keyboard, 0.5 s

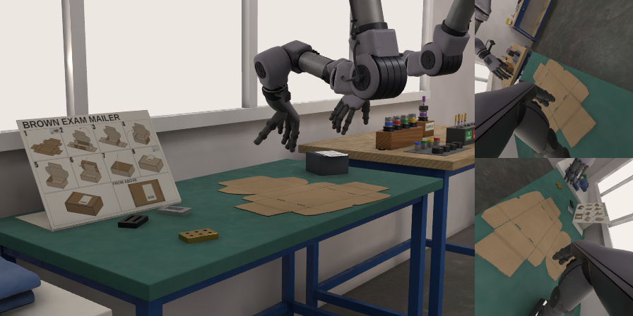R 389 227 2064, -6 92 38, -80 19 -57, 96, tips 15 -12 123, 26 105 124, 5 106 125, -16 106 122, -40 102 103. L 98 224 1612, -38 92 15, -76 -21 -61, 96, tips 15 12 123, 26 -105 124, 5 -106 125, -16 -106 122, -40 -102 103. Base. Camera 1221, 0 16 99, 100 0 0

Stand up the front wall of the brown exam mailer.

R> a6 r1 i1 q2
